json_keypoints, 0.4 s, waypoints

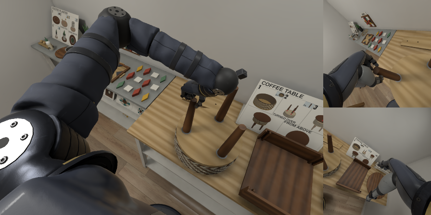R 442 -303 1451, 0 0 -100, 100 0 0, 96, tips 15 -12 123, 21 106 124, 4 106 125, -13 107 122, -28 104 102. L 512 188 1168, 0 0 -100, -42 -91 0, 19, tips 15 -23 124, 15 -71 125, 7 -44 74, -10 -40 66, -22 -39 59. Base. Head 37 52. Camera 111 45 1641, 49 37 -78, 60 -80 0
{"right": {"points": [442.5, -303.1, 1570.8, 384.4, -303.1, 1450.8, 500.4, -303.2, 1450.8], "thumb": [14.9, -12.1, 123.1], "index": [21.1, 105.6, 124.2], "middle": [4.0, 106.3, 125.3], "ring": [-12.5, 106.7, 121.6], "little": [-28.1, 104.4, 102.2]}, "left": {"points": [512.1, 188.0, 1288.5, 503.6, 169.8, 1168.5, 520.2, 205.6, 1168.4], "thumb": [14.9, -22.8, 124.1], "index": [15.1, -70.8, 125.2], "middle": [6.5, -43.7, 73.6], "ring": [-10.2, -39.9, 65.9], "little": [-21.7, -39.3, 59.2]}, "base": [0.0, 0.0, 0.000], "head": [0.648, 0.901]}

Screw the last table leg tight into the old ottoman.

{"right": {"points": [442.3, -303.1, 1570.8, 384.2, -303.0, 1450.8, 500.2, -303.1, 1450.7], "thumb": [14.9, -12.0, 123.1]}, "left": {"points": [512.3, 187.9, 1288.3, 507.1, 177.0, 1168.4, 517.1, 198.2, 1168.3], "thumb": [14.9, -34.4, 124.1], "index": [15.6, -59.2, 125.3], "middle": [6.4, -43.9, 73.4], "ring": [-10.2, -39.8, 65.9], "little": [-20.8, -38.8, 59.4]}, "base": [0.1, 0.0, 0.000], "head": [0.647, 0.901]}
